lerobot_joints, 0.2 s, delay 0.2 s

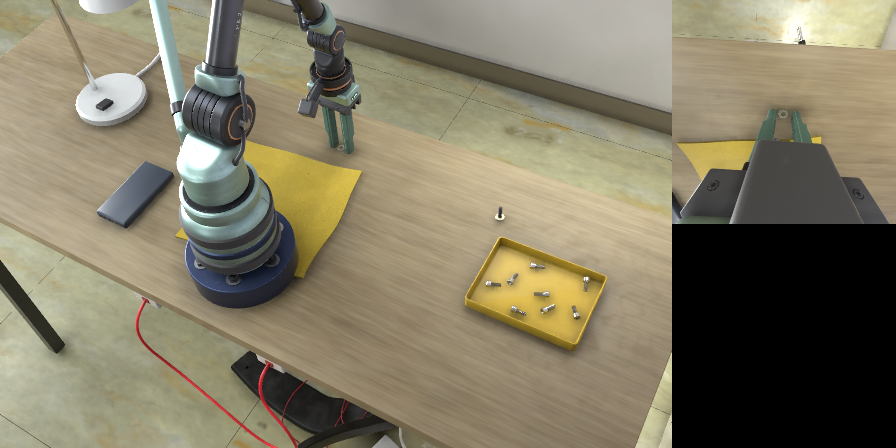R joints -43 23 137 20 0, 211 195 14, -1 0 -100, 68 -73 0, 22. Camera 76 -762 980, 7 63 -78, 97 -24 -11
{"j1.pos": -42.8, "j2.pos": 23.2, "j3.pos": 136.8, "j4.pos": 20.4, "j5.pos": 0.1, "grip.pos": 27}

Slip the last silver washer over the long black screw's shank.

{"j1.pos": -43.0, "j2.pos": 23.8, "j3.pos": 136.6, "j4.pos": 19.9, "j5.pos": -0.2, "grip.pos": 27}
